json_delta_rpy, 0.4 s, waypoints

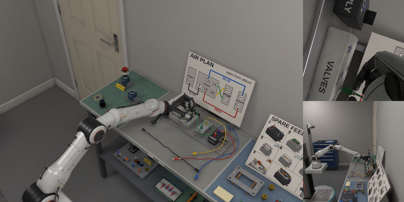R 989 -148 75, 44 -82 -37, 88 48 -1, 7, tips 25 47 154, 25 86 157, 9 63 100, -14 58 87, -31 56 80. Base. Camera -125 -820 1307, 55 50 -66, 67 -75 -1

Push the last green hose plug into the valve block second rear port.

{"arm": {"position": {"x": -0.1, "y": -0.1, "z": -0.2}, "rotation": {"roll": 0.0, "pitch": 0.0, "yaw": -0.1}, "grip": 0.00, "thumb": {"thumb_x": 0.0, "thumb_y": 5.2, "thumb_z": 0.6}, "index": {"index_x": 0.0, "index_y": -5.8, "index_z": 0.0}, "middle": {"middle_x": -0.1, "middle_y": -1.3, "middle_z": 5.5}, "ring": {"ring_x": 0.3, "ring_y": -0.7, "ring_z": 7.7}, "little": {"little_x": 1.3, "little_y": -1.3, "little_z": 5.0}}, "base": {"forward": 0.0, "left": -0.2, "turn_left": 0.0}}
